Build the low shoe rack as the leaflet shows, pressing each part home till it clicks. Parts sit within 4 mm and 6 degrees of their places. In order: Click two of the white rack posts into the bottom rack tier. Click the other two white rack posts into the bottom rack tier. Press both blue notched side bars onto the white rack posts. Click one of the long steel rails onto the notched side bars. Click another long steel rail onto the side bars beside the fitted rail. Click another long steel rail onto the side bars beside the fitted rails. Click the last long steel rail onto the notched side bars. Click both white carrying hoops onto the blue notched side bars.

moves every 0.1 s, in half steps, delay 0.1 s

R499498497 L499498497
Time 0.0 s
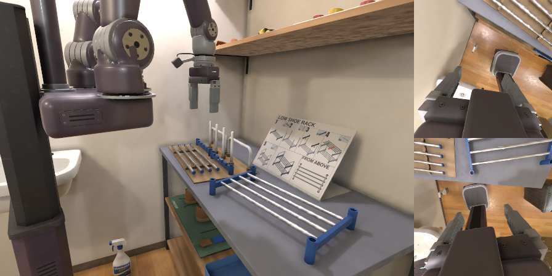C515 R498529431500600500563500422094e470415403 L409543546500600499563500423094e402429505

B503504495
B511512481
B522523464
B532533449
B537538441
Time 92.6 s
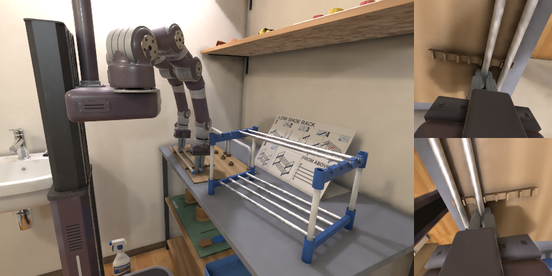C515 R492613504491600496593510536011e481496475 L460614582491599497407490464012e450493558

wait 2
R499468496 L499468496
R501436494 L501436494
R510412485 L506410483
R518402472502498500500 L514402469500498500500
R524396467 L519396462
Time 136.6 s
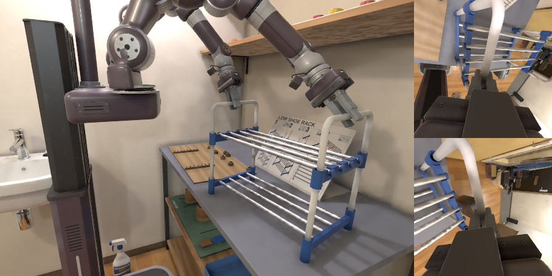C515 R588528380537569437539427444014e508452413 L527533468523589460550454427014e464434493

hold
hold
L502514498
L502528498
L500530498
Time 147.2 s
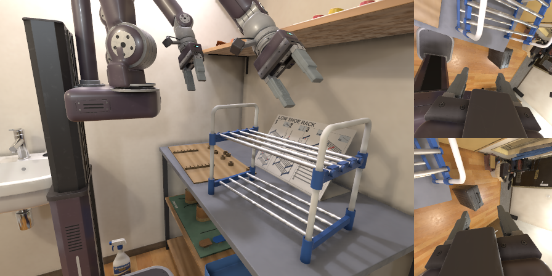C515 R548511364536570438540429443065e475425406 L491511448522589460550454427065e429413489

R498498502
hold
hold
hold
hold
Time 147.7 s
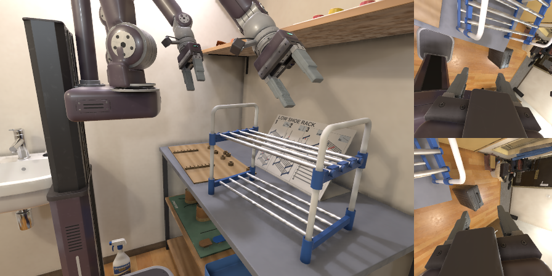C515 R548511364536570438540429443065e475425406 L490511448522589460550454427065e429413489

hold
hold
hold
hold
hold
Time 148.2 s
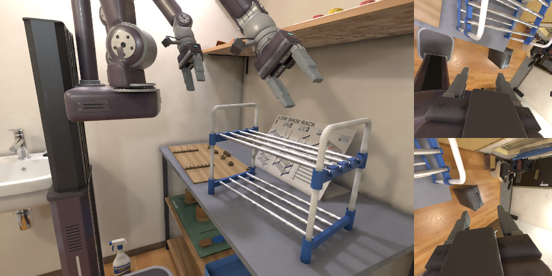C515 R548511364536570438540429443065e475425406 L490511448522589460550454427065e429413489

done
